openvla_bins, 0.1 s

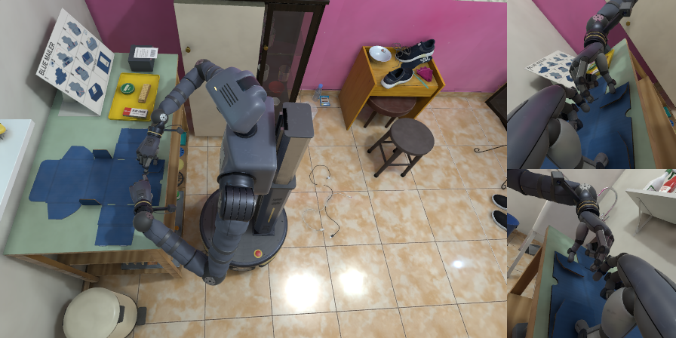R -440 -2 1268, -19 83 53, -17 50 -85, 43, tips 14 7 117, 15 86 118, 6 44 74, -10 40 66, -22 39 59. L -437 78 1224, -22 -1 97, 22 97 6, 45, tips 14 -5 117, 14 -85 118, 6 -44 74, -10 -40 66, -21 -39 59. Base. Camera 1184, 8 -47 -88

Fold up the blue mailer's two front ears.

128 128 128 128 128 128 113 128 128 128 128 128 128 128 128 128 128 128 128 128 128 128 128 128 128 128 128 128 112 128 128 128 128 128 128 128 128 128 128 128 128 128 128 128 128 128 128
